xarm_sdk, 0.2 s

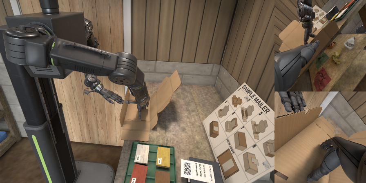R 401 154 832, 1 3 -100, 1 100 3, 81, tips 12 -10 103, 17 88 104, 4 89 104, -11 90 102, -24 88 86. L 206 190 841, 26 -7 -96, -93 24 -26, 23, tips 47 -87 63, 23 -120 81, 4 -125 90, -15 -121 84, -33 -103 72. Base. Camera 465 -686 1440, -9 87 -48, 99 11 2
right.set_servo_cartesian([400.9, 153.8, 832.3, 178.4, 0.5, 179.7])
right.set_gripper_position(850)
right.move_thumb(12.3, -10.3, 102.9)
right.move_index(17.4, 88.4, 104.1)
right.move_middle(3.7, 88.6, 104.3)
right.move_ring(-10.6, 90.1, 102.1)
right.move_little(-23.6, 87.9, 85.6)
left.set_servo_cartesian([206.4, 189.5, 840.8, -164.7, 0.1, -104.7])
left.set_gripper_position(243)
left.move_thumb(46.6, -87.0, 62.5)
left.move_index(22.5, -120.4, 81.2)
left.move_middle(3.8, -124.8, 90.2)
left.move_ring(-14.9, -120.7, 83.5)
left.move_little(-33.5, -103.2, 71.8)
base.move(0.0, 0.0, 0.0)

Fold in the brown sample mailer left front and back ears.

right.set_servo_cartesian([400.4, 151.5, 823.0, 178.8, 0.3, 179.8])
right.move_thumb(13.1, -8.7, 103.7)
right.move_middle(3.4, 88.4, 105.5)
right.move_little(-23.6, 88.7, 85.1)
left.set_servo_cartesian([184.7, 211.5, 852.5, -164.1, -0.2, -104.7])
left.set_gripper_position(257)
left.move_thumb(47.4, -87.4, 62.6)
left.move_index(22.5, -120.5, 81.1)
left.move_middle(3.8, -128.0, 85.9)
left.move_ring(-14.9, -121.7, 81.5)
left.move_little(-33.5, -104.2, 70.8)
base.move(0.0, 0.1, 0.0)
